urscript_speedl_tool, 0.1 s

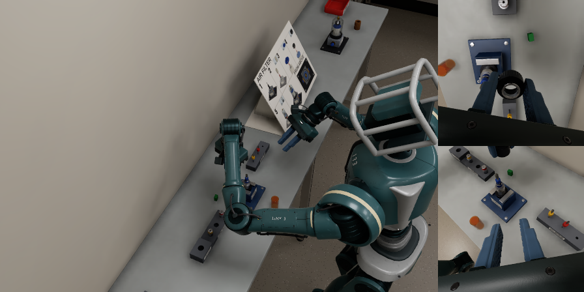R 170 1358 1247, -67 70 -25, -42 -8 90, 25. L -18 1390 1168, -1 100 2, -74 -2 67, 34. Base. Camera 1549, -3 74 68, 100 5 0

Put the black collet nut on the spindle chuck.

speedl(in_tool([-0.066, 0.007, -0.076, -0.10, 0.04, 0.00]), a=5) # right
rq_move(197) # right
speedl(in_tool([-0.067, -0.105, -0.002, 0.00, 0.02, -0.40]), a=5) # left
rq_move(255) # left
set_base([0.000, 0.000, 0.00])
